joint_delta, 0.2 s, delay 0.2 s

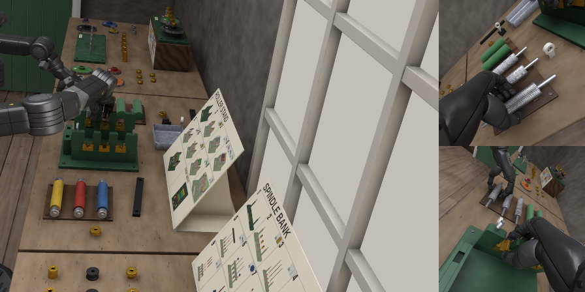R joints 115 -14 -94 66 123 -51 -26, 409 286 79, -7 7 -100, -16 98 8, 27, tips 20 33 125, 24 67 128, 4 84 125, -12 84 122, -28 87 109. L joints 104 136 -86 137 84 -58 15, 259 489 31, 0 0 -100, -98 -21 0, 38, tips 15 -22 124, 21 -74 125, 4 -75 125, -12 -76 122, -28 -78 109. Torso joints 144. Base. Camera 856 -1422 918, -1 90 -45, 98 9 15

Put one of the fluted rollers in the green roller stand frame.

R471501514504460496510485t502517495i498485496m500500500r500500500l500499500 L501502479501484514500504t499504501i500499501m500500500r500500500l500501500 B500500500
